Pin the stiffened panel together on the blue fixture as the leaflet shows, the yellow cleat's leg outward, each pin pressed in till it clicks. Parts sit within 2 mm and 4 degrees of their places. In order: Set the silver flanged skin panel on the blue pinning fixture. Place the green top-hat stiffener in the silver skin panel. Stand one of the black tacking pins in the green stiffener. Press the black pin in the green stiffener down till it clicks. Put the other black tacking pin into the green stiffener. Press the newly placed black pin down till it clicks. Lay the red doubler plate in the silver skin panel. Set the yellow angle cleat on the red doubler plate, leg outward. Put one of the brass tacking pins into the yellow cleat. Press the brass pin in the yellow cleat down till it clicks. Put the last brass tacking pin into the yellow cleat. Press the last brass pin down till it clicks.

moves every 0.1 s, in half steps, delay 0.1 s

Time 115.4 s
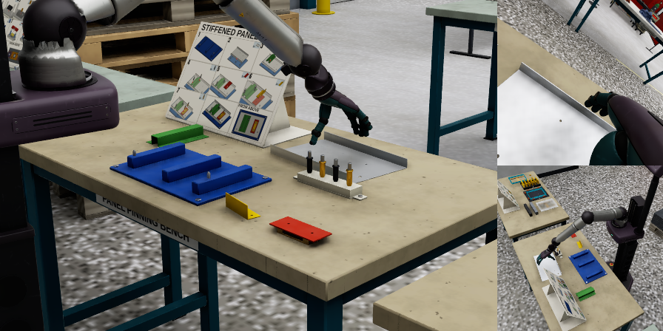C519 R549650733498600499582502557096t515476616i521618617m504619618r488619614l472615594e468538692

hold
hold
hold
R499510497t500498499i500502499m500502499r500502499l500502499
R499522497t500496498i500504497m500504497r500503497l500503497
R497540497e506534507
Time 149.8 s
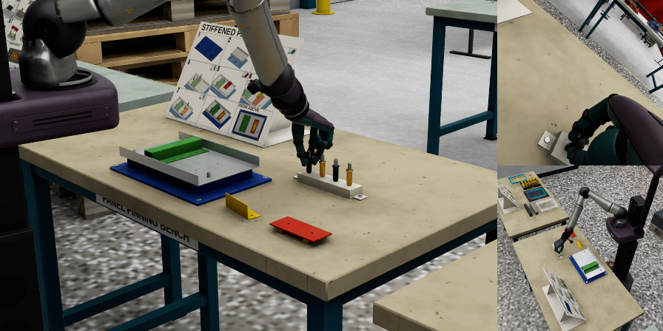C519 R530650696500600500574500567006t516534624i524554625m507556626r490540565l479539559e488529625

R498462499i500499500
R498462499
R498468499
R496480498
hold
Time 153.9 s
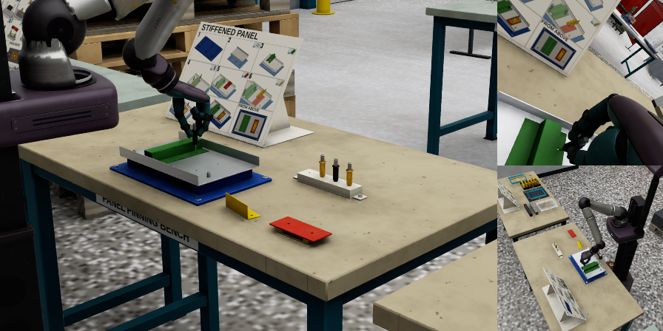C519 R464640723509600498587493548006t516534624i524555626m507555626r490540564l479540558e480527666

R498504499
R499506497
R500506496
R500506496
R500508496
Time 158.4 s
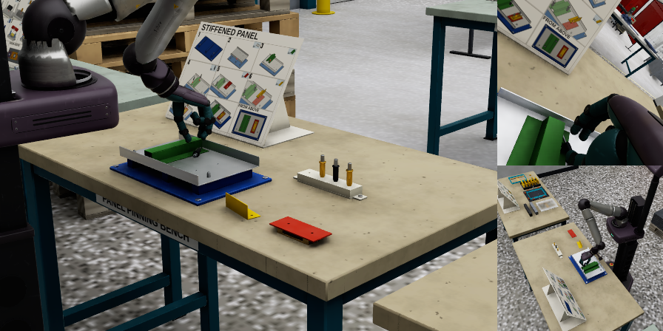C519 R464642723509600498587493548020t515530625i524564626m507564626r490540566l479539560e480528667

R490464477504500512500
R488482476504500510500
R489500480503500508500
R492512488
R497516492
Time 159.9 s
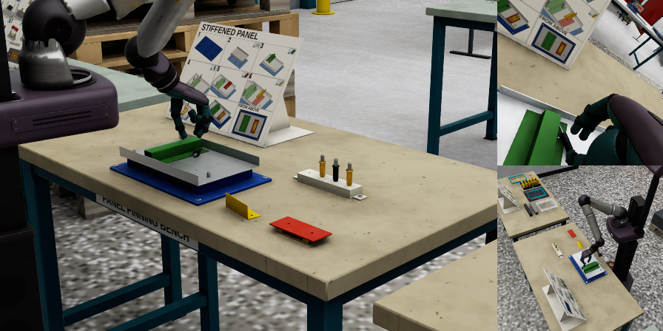C519 R462640719500600501590500544022t515529625i524565626m507565626r490540566l479539560e482525660

R487496501500544500500t500496500i500504500m500504500e496522537
R487496501500544500500e493524538
R487498499500546500500t500497500i500504500m500503500e494522536
R487498501500546500500
R486498498500544500500t500496500i500503500m500503500
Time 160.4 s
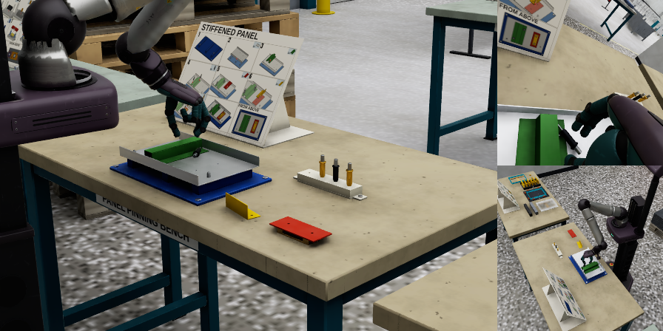C519 R459639720500600501599500513032t515524625i524571626m507571626r490540566l479539560e480529667

R487498499498544499500
R487498499500544500500t500496500i500504500m500504500
R487498499499544502500
R487498499500544500500t500496500i500504500m500504500
R487498499500544500500e497524523
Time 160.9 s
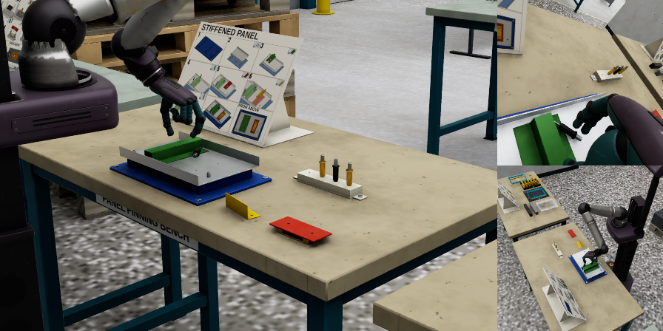C519 R456639720500600501598500480042t515519625i524576626m507575626r490540566l479539560e479533674

R485498500500544500500
R485498500500546500500
R487498499500546500500
R487498499500544500500
R487498499500544500500
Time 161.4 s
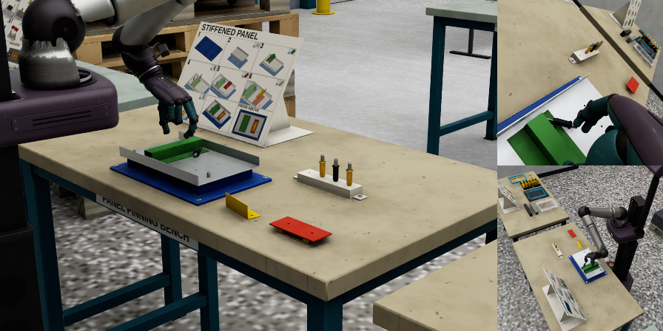C519 R453639720500600501586500449046t515516625i524577626m507578626r490540566l479539560e478538679

R487498501500544500500
R487500499499542502500
R492500499499530502500
hold
hold
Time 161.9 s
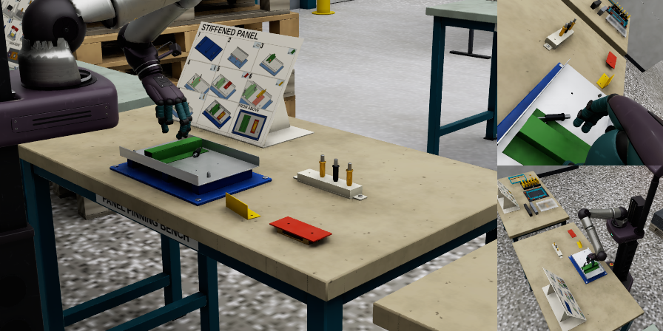C519 R451639721500600500568500426046t515516625i524577626m507578626r490540566l479539560e477541681

R499498497
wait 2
R499510497
R499522497e502522505
R501538498
R501546498501500498500
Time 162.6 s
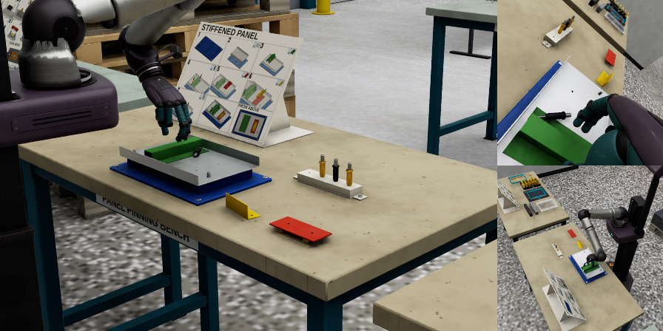C519 R451641721500600500567500426046t515516625i524577626m507578626r490540566l479539560e477542682

R501544498
R501536498
R501522498
hold
hold
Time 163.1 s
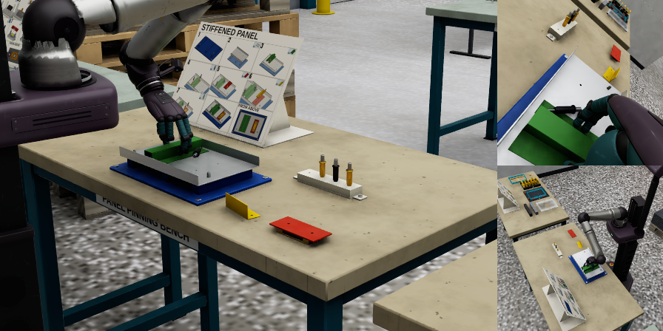C519 R452649721500600500567500426046t515516625i524577626m507578626r490540566l479539560e477548684

Rt500508500i500493500m500493500
Rt500513500i500487500m500487500
Rt500503500i500496500m500497500
Rt501507499i499497499m499497499r500500499l500500499
Rt501509498i499497499m499497498r500500497l500500497
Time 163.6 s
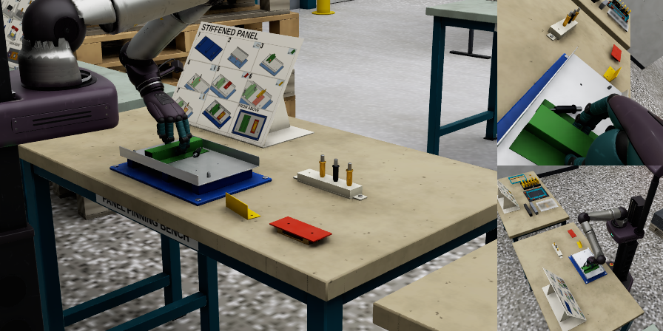C519 R452650721501600500567500426031t515524625i524569626m507570626r490540566l479539560e477549684

Rt501514497i499493499m500493498
Rr500500497l501500497
R498498495t501510498r500500497l501501497
Rr500500497
R498498495r500500497l500500498
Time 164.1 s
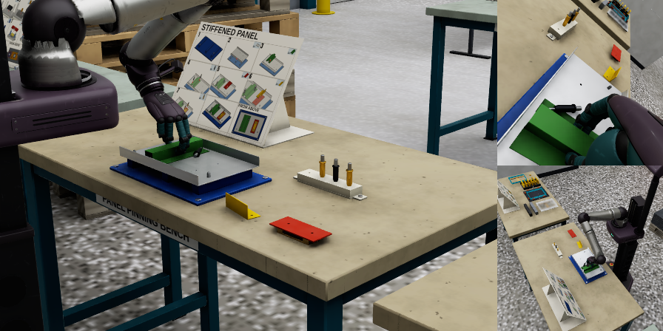C519 R451650721501600500567500426026t515527624i524568626m507568625r490540561l479540555e477548684

R498498495t501511497r500500497l500500498
hold
hold
Rr499501499l500501499
hold
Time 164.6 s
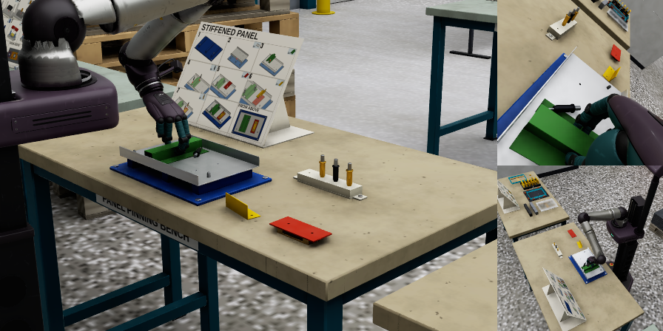C519 R451650720501600500567500426026t515527624i524568626m507568625r491540558l479540553e477548684

hold
Rr500501499l500501499
R498498499500502500500
hold
Rr500502499
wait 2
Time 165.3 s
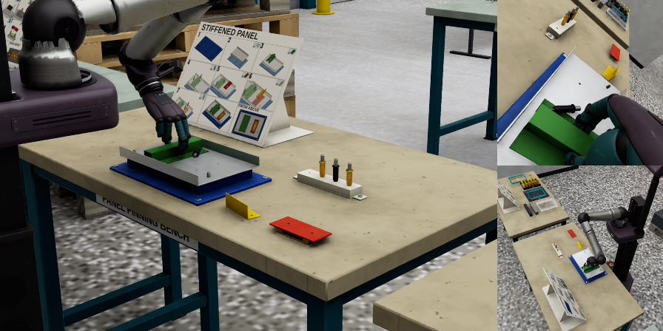C519 R451650721501600500566500425026t515527624i524568626m507568625r490542556l478542551e477549684

Rt500505499i500497499m500497499
Rt499500500i500499500m500499500r500499500
Rt500498500i500502500m500502500
Rt500496500i500505500m500505500
Rt500493500i500508500m500508500r500499502l500499501
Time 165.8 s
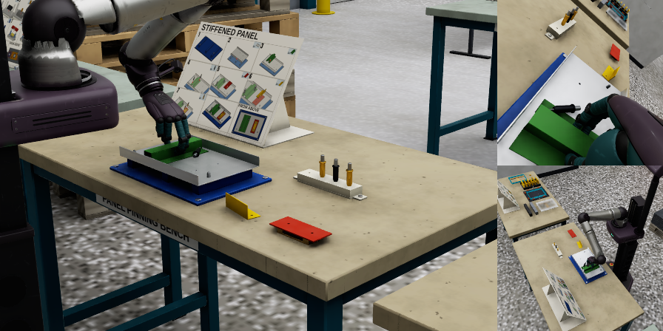C519 R451650721501600500566500425029t515525624i524569626m507569625r490542556l478542551e477549684

Rt500493500i500506500m500505500r500499506l501497503
Rt500496500l501498505
Rl500499503
R499494497i500499500r500500502l500500502
R499482497r500500502l501499502
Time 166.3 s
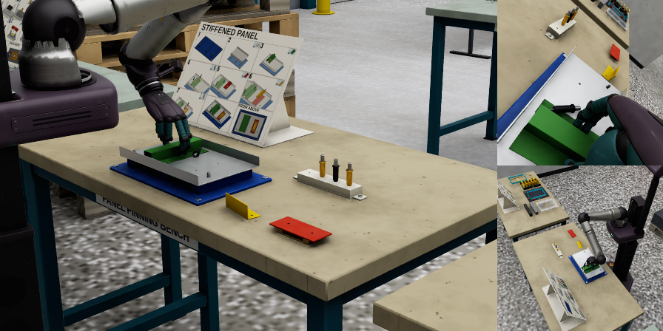C519 R451650721501600500566500425042t515518624i524576626m507575625r490541562l478539555e477548684

R500468496r500500502l501500502
R500454496r500500502
R500450496r500500502l500500502
R499456497
R499468497
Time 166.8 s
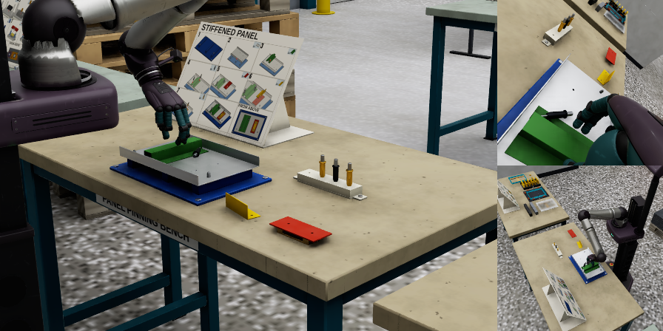C519 R451642721501600500566500425042t515518624i524575626m507575625r490541565l479538558e477544683

Rl500501501
hold
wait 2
Rt500499500i500502500m499499500
Rt500493501i498509501m499491497
Rt500482501i496520501m498476479
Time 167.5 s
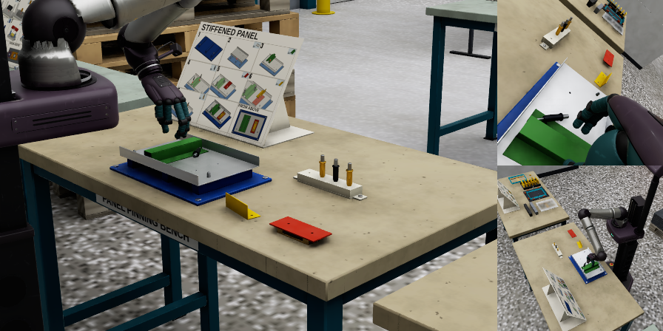C519 R451639720501600500566500425043t515518624i524576626m506575625r490541566l479539560e477541682

Rt500475499i495524499m500470459
Rt500478498i494520497m501480460
Rt500486498i495511497m501494477
Rm500498491
Rm500500495
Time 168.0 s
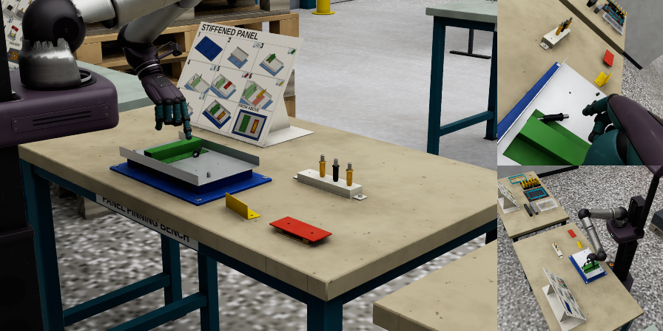C519 R451639720501600500566500425071t515489623i516606624m506543579r490541566l479539560e477541682

Rm500501496
R503498497500494500500t500510502i500489502
R511500494500482500500t500515503i500491503m500500498l500500499e506498490
R520500493500472500500t500509501i500495501m500500499l500499500e509494484
R525500491500464500500t500511500i500489500l500499500
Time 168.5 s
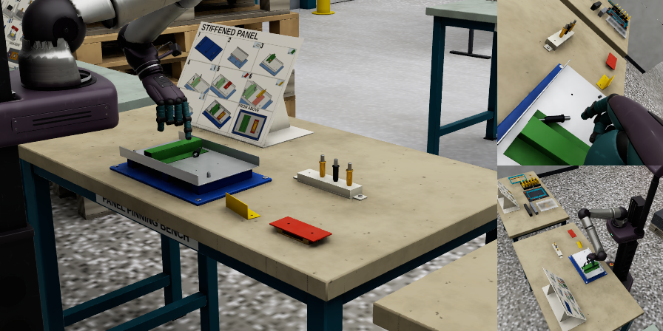C519 R452639720500600500571500429057t515499625i515598626m506544574r490541566l479539559e477541681

R525500491500460500500t500508499i500492499
R526500489500460500500t500510500i500495499
R526500489500460500500t500511500i500493499l500501500
R527500492502460501500t500511500i500489500
R527500492500460500500t500510500i500490500
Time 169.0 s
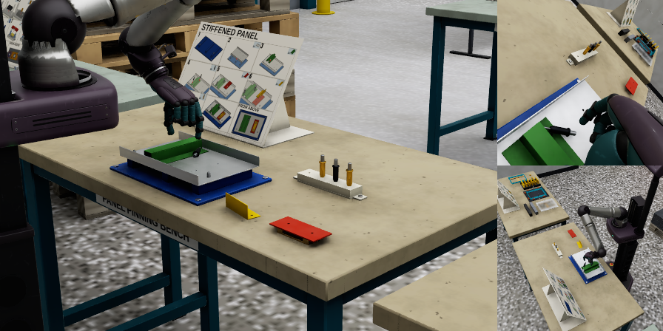C519 R458640719500600500588500452036t515513625i515585626m506544574r490541566l478539560e479538676

R527500492500460500500t500509500i500488500
R527500492501460498500t500508500i500488500
R525500491502462501500t501506499i501491499l501500499e509484467
R519500490500470500500t500502500i500496500l501500500e513490468
R511498494t501508498i501490498l500500499e508496481
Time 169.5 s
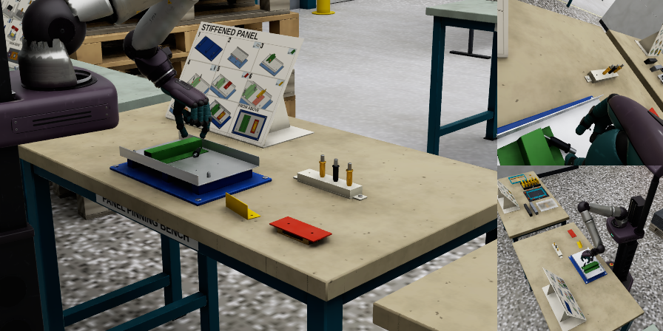C519 R464640718500600500598500480015t515526624i516568625m506544574r490541566l479539559e481533670

Rt501519495i502480494m500500497r500500497l500500498
Rt500504499i500496499m501500500r500499500l500499500
Rt499492502i498509502m500500501r500500501l500500501
Rt499488503
R499500497t500489502i499511502
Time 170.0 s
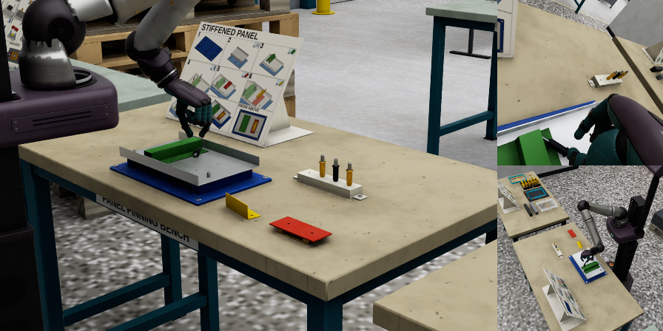C519 R465640717500600500599500485008t515530624i516563625m506544574r490540565l479539559e482532668

R500510496503498499500t500492500i500508500
R500522496503496499500i500506500
R500530494t500497500
R500532496500496500500
R500522496
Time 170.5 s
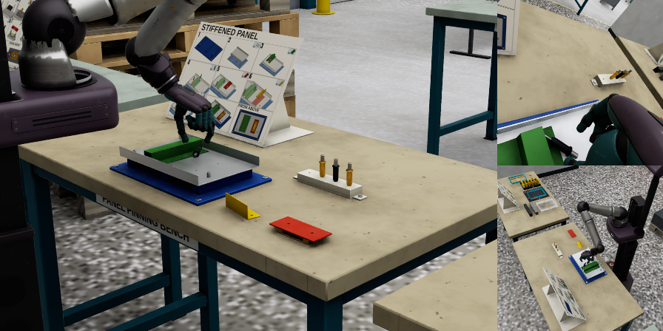C519 R465643717500600501599500486023t515521624i515573625m506544574r490541566l478539559e482534668

hold
hold
hold
R500506496501500503500t500502500
R502512496500500504500t500503500i500498500m500500499r500500499
R502516496502500505500t500505500i500496500m500500501r499500500
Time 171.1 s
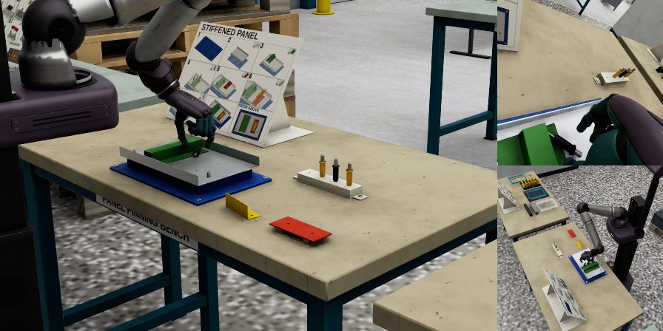C519 R465646717500600501599500487023t515521624i515573625m506544574r490541566l478539559e482536669

R499518497500500504500i500495500m500500501
R499518497i500498500m501500500
R499516497t500502500i500499500m500500498r500500499l501500499
Ri500498500m500500499r501500500l501500500
R499504497502500501500r500500499l500500499
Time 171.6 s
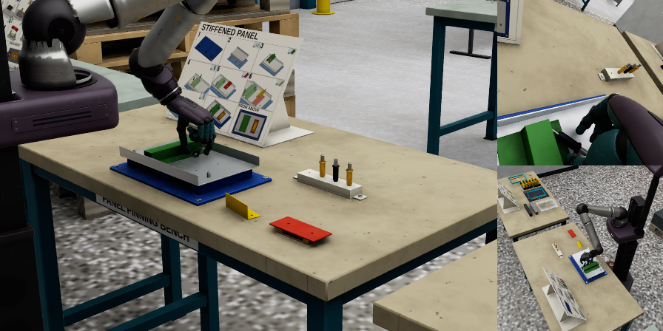C519 R465650717497600501599503487016t515526625i516569625m506544573r490540565l479539559e483539669

Rt500499500i500499500m500500501r500500501l500500501
Rt500505500i500495500
Rm500500501
Rt500505500i500495500
Rt500505500i500495500
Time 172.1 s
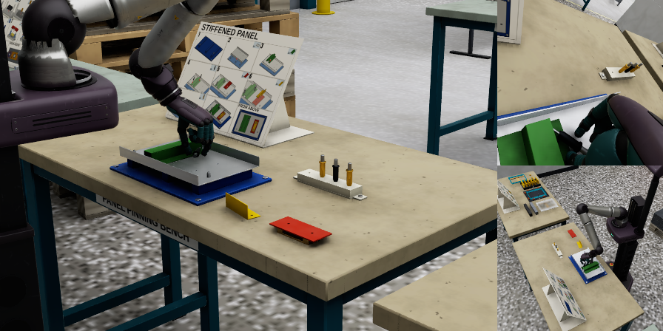C519 R465650717497600501599503487010t515529625i516564626m506543574r490540566l479539560e483539669

Rt500506500i500495500
Rt500506500i500495500
Rt500507499i501494500
Rt500508499i501494500
Rt500505499i500497499
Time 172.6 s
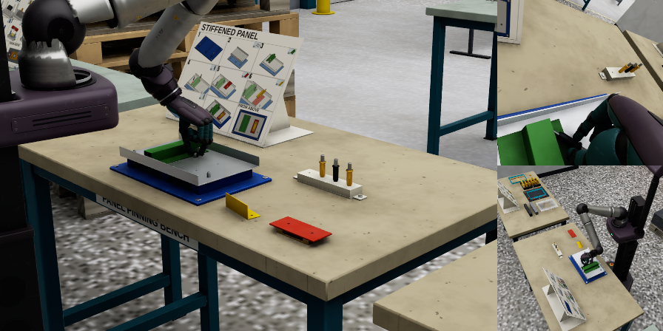C519 R465650717497600501599504487002t515533625i516558626m506543574r490540566l479539560e483539669

Rm500500499r500500499l500500499
R501500498m500500498r500500498l500500498
R501494498
R501484498
R499472497
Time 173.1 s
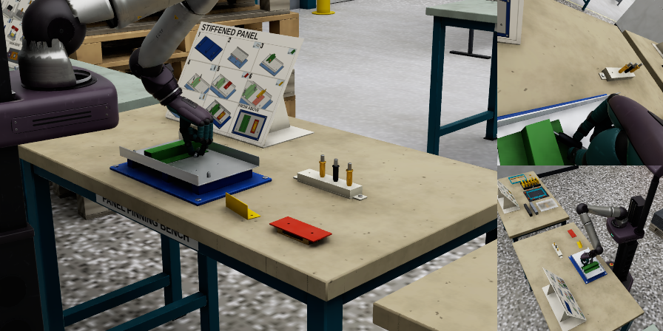C519 R465650717497600501599503487002t515534625i516558626m506544572r490540564l478539558e483539669

R499466497
R499466497e500480485
R500472496
R500480496
hold
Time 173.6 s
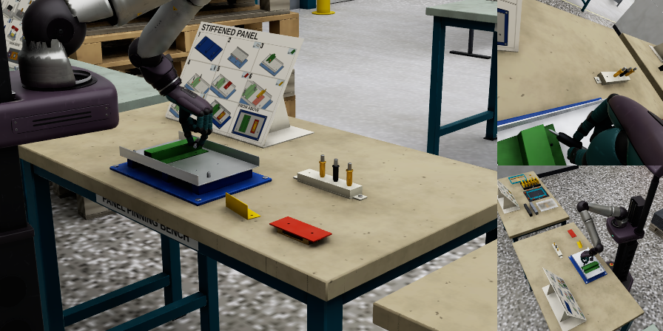C519 R465644717497600501599503488002t515534625i516558626m506544572r490540564l478539558e483535667

R499496497
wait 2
R499484497
R505470493500496500500
R526464474500486500500
R549468453500476500500
